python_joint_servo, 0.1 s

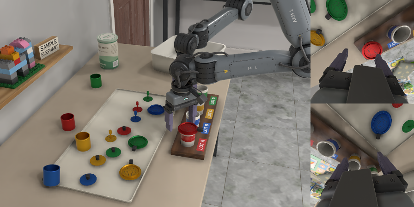R joints -12 14 -50 105 -2 -86 15, 210 -23 107, 0 0 -100, 63 -78 0, 89. L joints -35 6 -7 118 -9 -83 -36, 219 211 123, 0 0 -100, -81 -58 0, 84. Torso joints 557. Base. Camera 222 1244 830, 7 -85 -52, -100 -8 -1
right.servo_j([-0.205, 0.249, -0.875, 1.828, -0.044, -1.508, 0.260])
right.gripper.move(0.089)
left.servo_j([-0.608, 0.106, -0.120, 2.064, -0.157, -1.446, -0.631])
left.gripper.move(0.084)
torso.move(0.557)
base.move(0.000, 0.000, 0.000)

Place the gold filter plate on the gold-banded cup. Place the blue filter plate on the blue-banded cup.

right.servo_j([-0.163, 0.167, -0.742, 1.710, -0.133, -1.476, 0.118])
left.servo_j([-0.504, 0.000, 0.038, 1.971, -0.201, -1.467, -0.724])
left.gripper.move(0.077)
